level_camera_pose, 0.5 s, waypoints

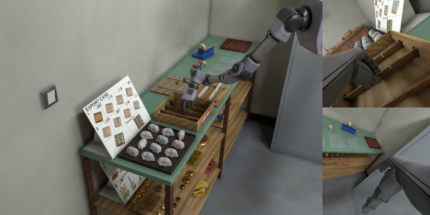R 1021 736 2158, 0 100 0, -23 0 97, 96, tips 15 -12 123, 26 105 124, 5 106 125, -16 106 122, -40 102 103. L 142 1040 1716, -9 99 -9, 49 12 87, 7, tips 14 -37 124, 21 -59 126, 5 -59 125, -12 -42 57, -28 -39 51. Base. Camera 1081, 0 51 86, 100 0 0
R755684789500600500477500597096t500500500i500500500m500500500r500500500l500500500 L536760679491599491549512587007t500500500i500500500m500500500r500500500l500500500 B500500500

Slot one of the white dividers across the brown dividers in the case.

L543747687490599492563513577013t500504500i501497500m500498500r500502509l500502508
